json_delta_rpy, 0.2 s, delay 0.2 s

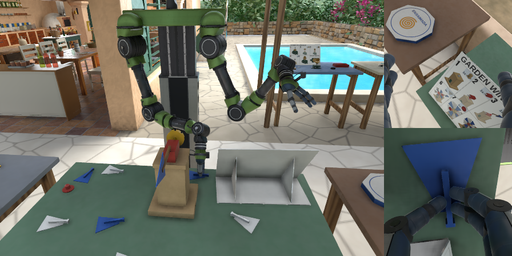R 376 177 19, -4 0 -100, -100 -2 4, 3, tips 0 -10 144, 12 10 146, -12 10 147. L 381 633 410, 54 50 -68, 72 -69 6, 126, tips 0 75 145, 12 -74 147, -12 -74 147. Base. Camera 1417 260 797, -89 -11 -44, -11 99 -2

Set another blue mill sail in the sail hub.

{"right": {"position": {"x": 0.0, "y": -1.1, "z": 17.5}, "rotation": {"roll": -0.1, "pitch": -0.5, "yaw": 0.3}, "grip": 0.00}}
